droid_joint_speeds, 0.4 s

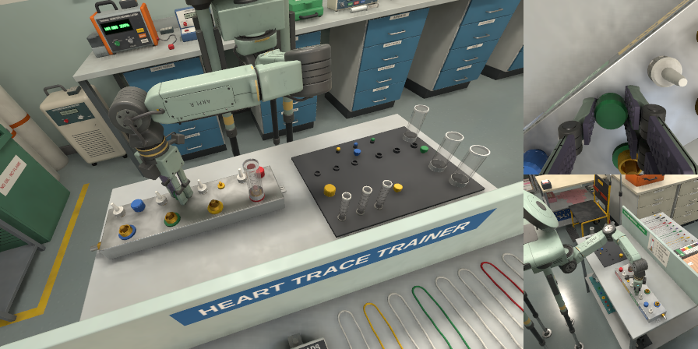R joints -11 106 86 105 74 89 124, 581 -331 67, 1 0 -100, 62 78 0, 28. Torso joints 605. Base. Camera 1040 -175 521, -69 11 -71, 26 96 -11

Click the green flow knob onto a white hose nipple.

[0.00, 0.00, 0.00, -0.01, 0.00, 0.00, 0.01, 0.68, 0.000, 0.000, 0.000, 0.000]
